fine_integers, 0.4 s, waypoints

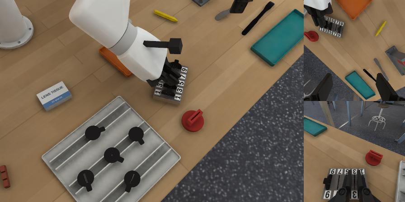R 481 -71 78, 60 48 -64, 63 -78 0, 11. L 445 129 219, 1 -4 -100, -84 54 -3, 89. Camera 712 -358 668, -30 31 -90, 60 79 7
48143,-7053,7834,-24668,-8668,-11575,1099,44493,12871,21905,14968,-27482,594,8899

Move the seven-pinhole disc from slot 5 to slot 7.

46956,-5685,10225,-24679,-8654,-11566,1100,44492,12872,21911,14967,-27483,594,8900
